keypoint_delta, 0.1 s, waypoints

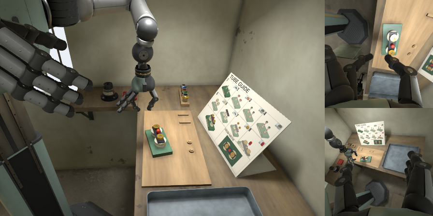R -144 124 289, 66 61 45, 44 17 -88, 126, tips 0 -75 145, 23 74 147, 0 74 147, -23 74 147. L -65 483 716, -1 100 -3, 98 1 20, 27, tips 0 23 145, 23 -102 129, 0 -22 147, -23 -99 132. Base. Camera 695, 1 56 83, 100 -3 0

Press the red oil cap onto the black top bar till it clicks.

R500500499 L494493499495499500504500502t500501500i500500500m500500500r500497498 B500500500
